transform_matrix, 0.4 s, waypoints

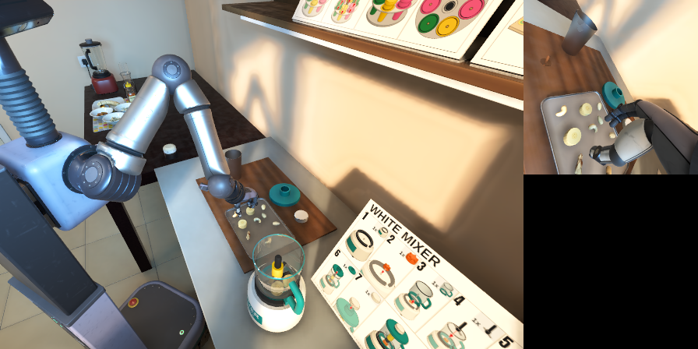R 321 -361 105, 0 0 -100, 97 -22 0, 43, tips 13 12 105, 20 67 106, 6 67 106, -8 34 55. Base. Camera -191 -677 726, 70 35 -62, 44 -90 -1
matrix: 0.224 0.975 0.000 0.321 0.975 -0.224 -0.004 -0.361 -0.004 0.001 -1.000 0.105; gripper: 0.043; thumb: 0.013 0.012 0.105; index: 0.020 0.067 0.106; middle: 0.006 0.067 0.106; ring: -0.008 0.034 0.055
base: 0.000 0.000 0.000

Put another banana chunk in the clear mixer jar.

matrix: 0.112 0.994 -0.001 0.322 0.994 -0.112 -0.002 -0.357 -0.002 0.000 -1.000 0.063; index: 0.020 0.067 0.105; middle: 0.006 0.068 0.105; ring: -0.008 0.034 0.056
base: 0.000 0.000 0.001
